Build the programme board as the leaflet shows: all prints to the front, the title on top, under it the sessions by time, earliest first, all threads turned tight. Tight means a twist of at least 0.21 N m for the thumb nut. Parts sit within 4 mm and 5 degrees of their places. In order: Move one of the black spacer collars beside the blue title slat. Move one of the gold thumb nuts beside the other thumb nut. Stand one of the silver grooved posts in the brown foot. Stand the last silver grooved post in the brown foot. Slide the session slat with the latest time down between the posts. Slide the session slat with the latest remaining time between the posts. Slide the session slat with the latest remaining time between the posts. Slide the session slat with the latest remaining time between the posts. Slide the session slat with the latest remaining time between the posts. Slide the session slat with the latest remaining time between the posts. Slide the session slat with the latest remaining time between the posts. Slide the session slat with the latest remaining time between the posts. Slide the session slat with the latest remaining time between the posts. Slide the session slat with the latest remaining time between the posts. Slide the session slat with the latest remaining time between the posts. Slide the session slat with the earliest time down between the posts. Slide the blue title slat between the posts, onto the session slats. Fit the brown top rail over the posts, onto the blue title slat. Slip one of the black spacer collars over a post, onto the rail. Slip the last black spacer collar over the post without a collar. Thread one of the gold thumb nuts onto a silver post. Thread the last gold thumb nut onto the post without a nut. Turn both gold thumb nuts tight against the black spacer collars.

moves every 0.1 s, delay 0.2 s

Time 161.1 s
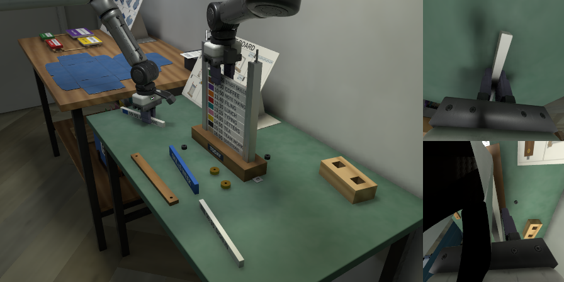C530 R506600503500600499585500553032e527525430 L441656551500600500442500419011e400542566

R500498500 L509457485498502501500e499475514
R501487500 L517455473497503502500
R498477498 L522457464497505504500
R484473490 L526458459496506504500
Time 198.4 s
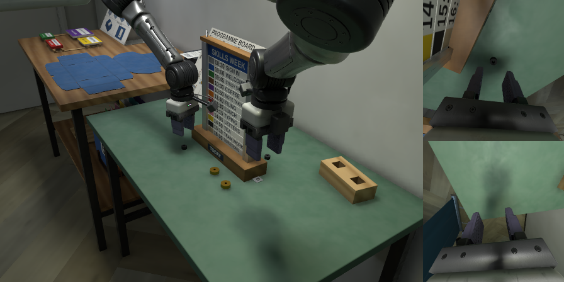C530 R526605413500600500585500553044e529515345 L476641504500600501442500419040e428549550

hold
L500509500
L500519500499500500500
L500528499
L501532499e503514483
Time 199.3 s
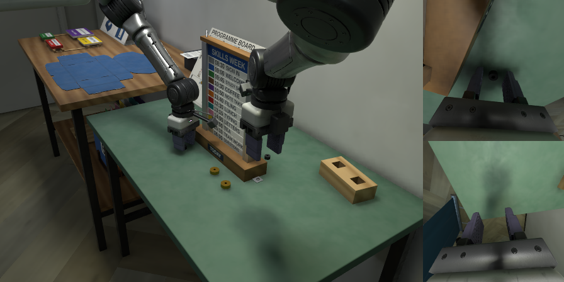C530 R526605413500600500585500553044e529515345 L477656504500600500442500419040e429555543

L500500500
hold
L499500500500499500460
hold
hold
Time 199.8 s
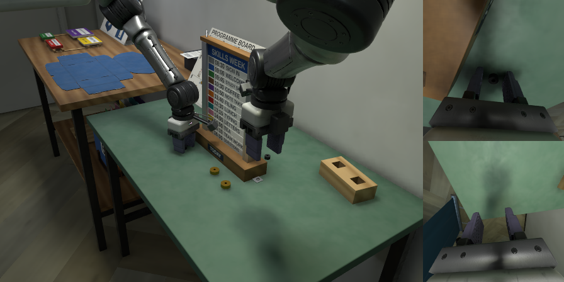C530 R526605414500600500585500553044e529515345 L477657504500600500442500419040e429556542

hold
hold
hold
hold
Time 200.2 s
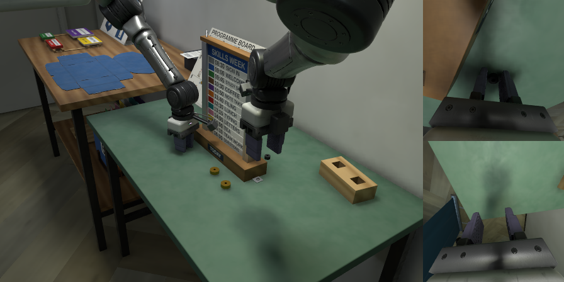C530 R526605414500600500585500553044e529515345 L477657504500600500442500418021e429556542

hold
L500498500
L500489500
L501477500
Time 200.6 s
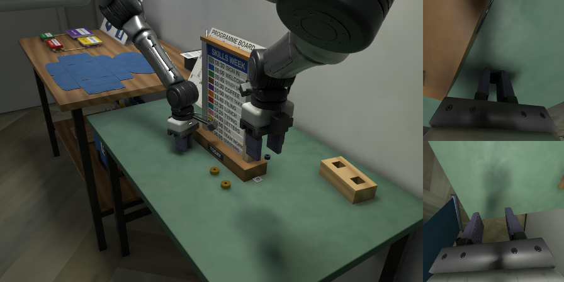C530 R526605414500600500585500553044e529515345 L477657504500600500442500418017e429556542

L501462501
L501451501
L500443501e499470527
L500440501e500468525
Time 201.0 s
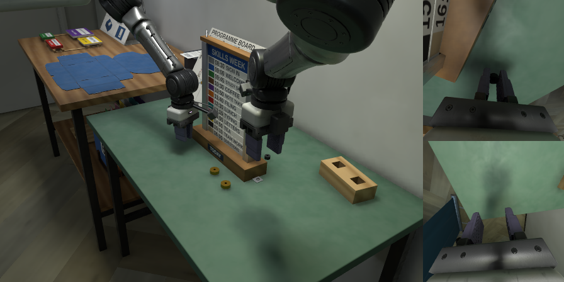C530 R526605414500600500585500553044e529515345 L477645504500600500442500418017e428552547

L501438501e500467523
L501439501e499469521
R500500500 L500439501e500469519
L500438501e500468517
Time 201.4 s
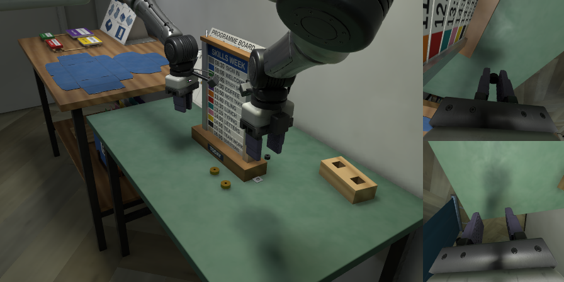C530 R526605414500600500585500553044e529515345 L477620505500600500442500418017e427539558

L500438501e501467515
L501438502
L502439503
L506439505
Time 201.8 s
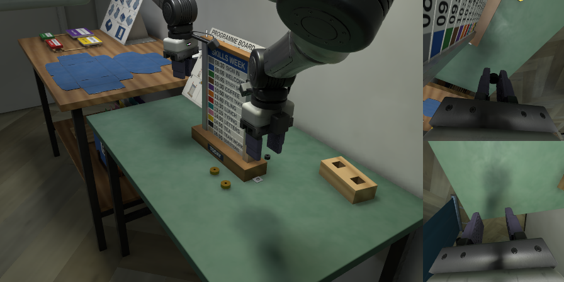C530 R526605414500600500585500553044e529515345 L477594505500600500442500418017e427526565

L515444513
L525451521
L531461526e504471504
L533470527
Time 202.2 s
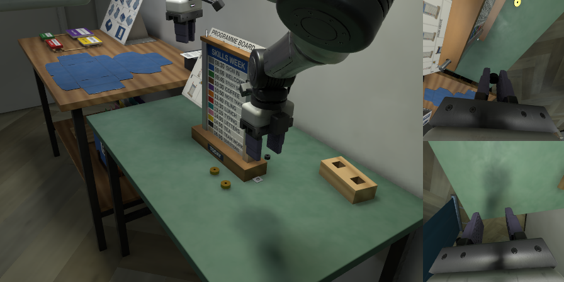C530 R526605414500600500585500553044e530515345 L481569510500600500442500418017e427512570

L527486521
L519499514
L509504506
L503502502
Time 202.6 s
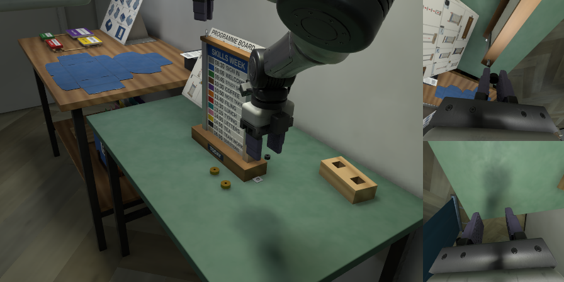C530 R526605414500600500585500553044e529515345 L493559519499600500442499418017e429504570

hold
hold
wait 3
L501507501
L501513501500501500500
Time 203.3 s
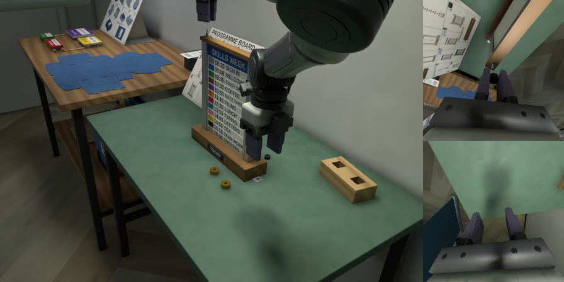C530 R526605414500600500585500553044e530515345 L494560520500600500442500418017e430504570

L500514500
L500510500
L501508500500500499500
L500506500
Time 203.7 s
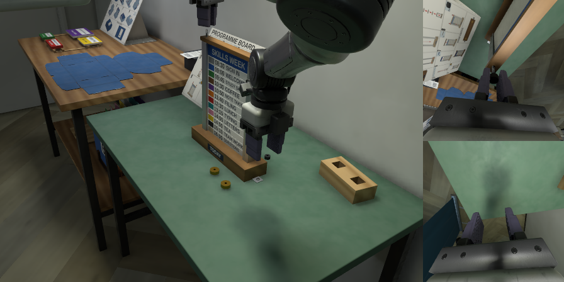C530 R526605414500600500585500553044e530515345 L494564521500600500442500419017e430506569

L500504500
hold
hold
hold
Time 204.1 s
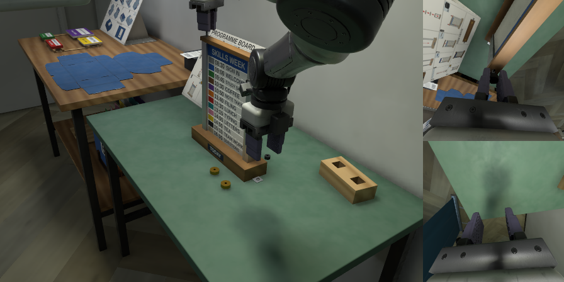C530 R526605414500600500585500553044e530515345 L494567521501600500442500419017e430508569

L499505500
L499510500500499501500
L500512500
L500510500
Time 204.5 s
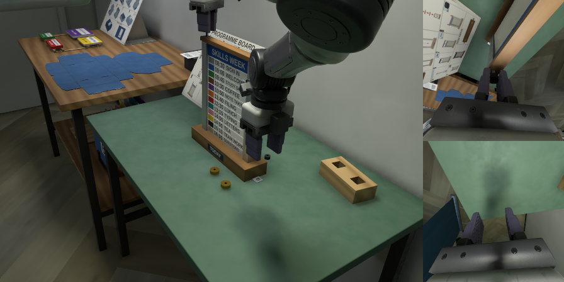C530 R526605414500600500585500553044e530515345 L494568521500600500442500419017e430508569

L500505500
L500502500
hold
hold
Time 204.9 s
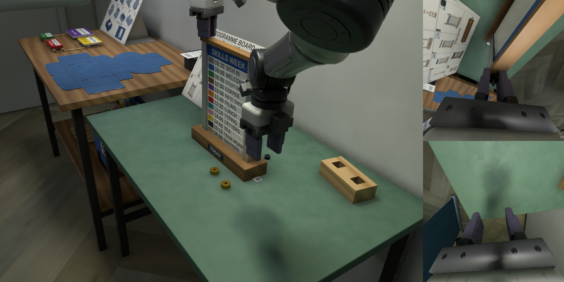C530 R526605414500600500585500553044e530515345 L494572521500600500442500418017e430510569

R505495509500502500495e505497508 L500501500500500500517
R511490520500503500500
R520483534500505500500
R525478543500507500500
R527475548500508500500 L499500500
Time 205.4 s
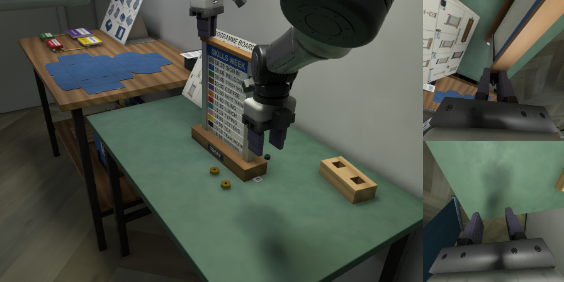C530 R528603418500600500586500551043e531514348 L494572521500600500442500418018e430510569

R526475550500507500500
R524475552500508500500e515492545
R520476554500508500500 L500498500
R515477555500508499500 L500488500
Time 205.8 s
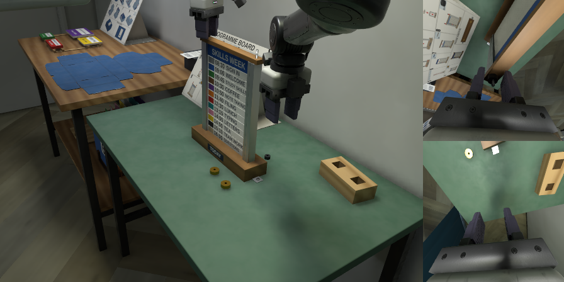C530 R538593437499600500591501542039e537513363 L494572521500600500442500418034e430510569

R510479557500508499500 L497477502
R505480559500508500500 L482475509
R500482560500508500500 L465480518e465485519
R495485556500508500500 L450490525e450488522
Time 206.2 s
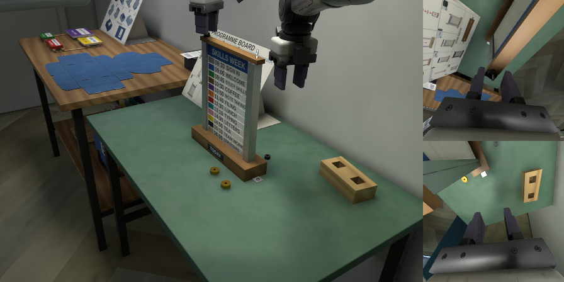C530 R545584460500600500595500531039e541511383 L494567521500600500442500418034e429508569

R493487551501507500500 L443497529e439493521
R494490538501505500500 L440501529e432495518
R495494525500503499500 L440502529e431495512
R497497512 L443501528e431493507
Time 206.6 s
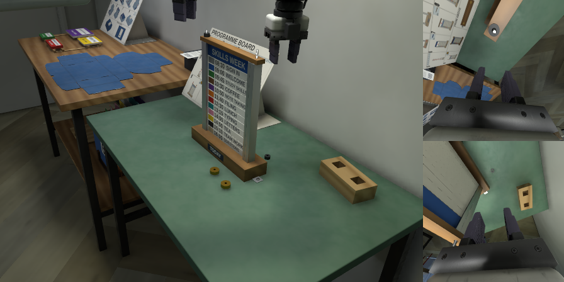C530 R543577484499600500598501520039e540510405 L475561530500600500442500418034e410503578

L448500526
L460500519
L473501513
L487500506
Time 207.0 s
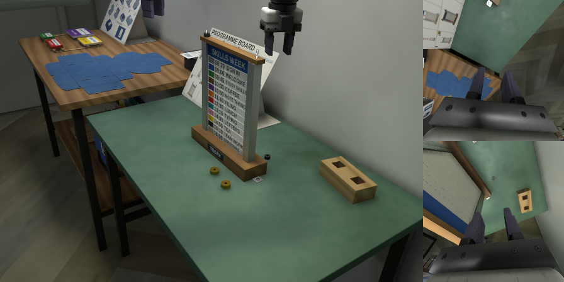C530 R542575491500600500599500517039e539510412 L451562542500600500442500418034e381501581

L496500502
hold
hold
R500501500 L500501500
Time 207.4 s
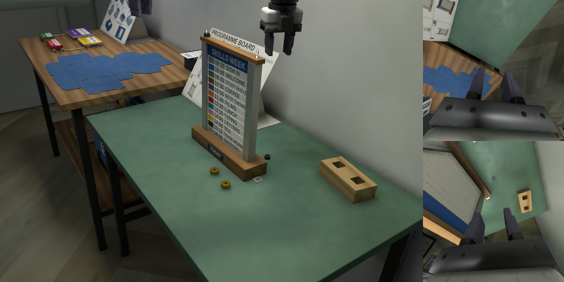C530 R542575491500600500599500517039e539510411 L444562545500600500442500418034e371500580

R500504500e500503500 L500504500e501503500
R500509500e500508500 L500509500e501508500
R500514500e500513500 L500513500e500514500
R500517500e500517500 L500517500e500517500
R500521500e500520500 L500521500e500520500
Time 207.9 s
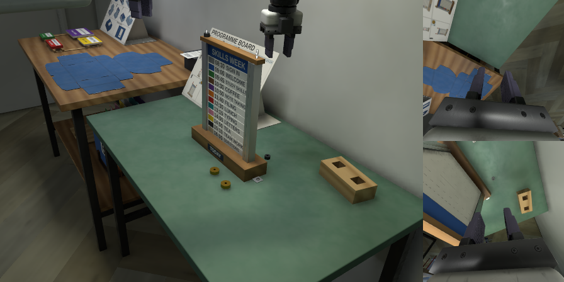C530 R542577491500600500599500517039e538511411 L444564545500600500442500418034e371501580

R500525500e500523500 L500525500e501522500
R500526500e500525500 L500526500e501524500
R500524500e500524500 L500524500e500524500
R500523500e500524500 L500524500e500524500
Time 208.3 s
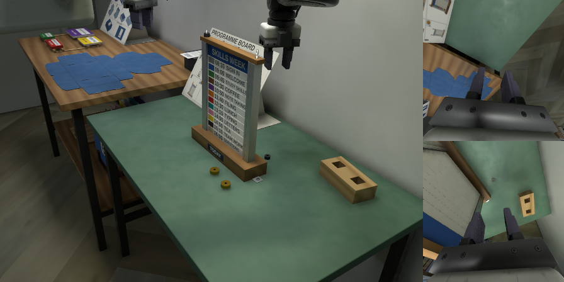C530 R542587491500600500599500517039e538522412 L444574545500600500442500418034e372512580

R500522500e500523500 L500523500e500523500
R500523500e500522500 L500522500e500522500
R500522500e500522500 L500522500e500522500
R500522500e500522500 L500522500e500522500
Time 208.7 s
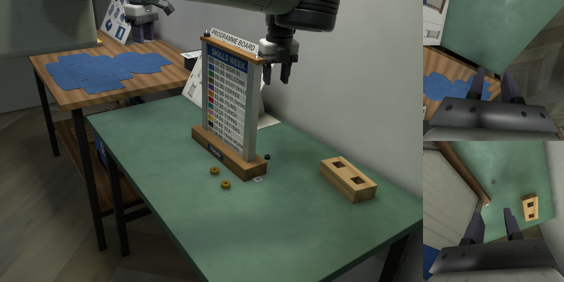C530 R542596491500600500599500517039e538530412 L444583545500600500442500418034e372520580

R500523500e500523500 L500523500e500523500
R500524500e500523500 L500523500e500523500
R500523500e500523500 L500523500e500523500
R500521500e500522499 L500521500e500522500
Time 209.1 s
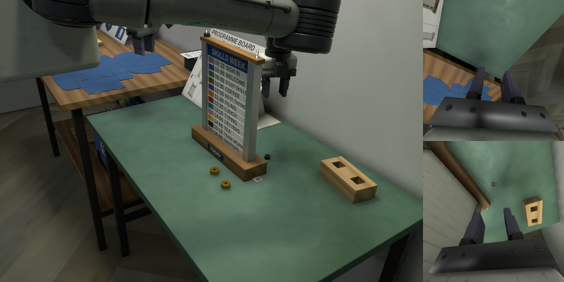C530 R542606491500600500599500517039e538539412 L444593545500600500442500418034e372529580

R500521500e500522500 L500522500e500522500
R500522500e500522500 L500522500e500522500
R500523500e500522500 L500522500e500522500
R500522500e500522500 L500521500e500522500
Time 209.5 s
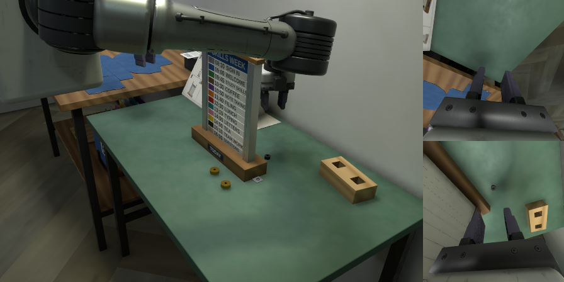C530 R542615491500600500599500517039e538549412 L444602545500600500442500418034e372539580

R500521500e500521500 L500521500e500522500
R500521500e500521500 L500522500e500522500
R500522500e500522500 L500522500e500522500
R500522500e500523500 L500522500e500522500
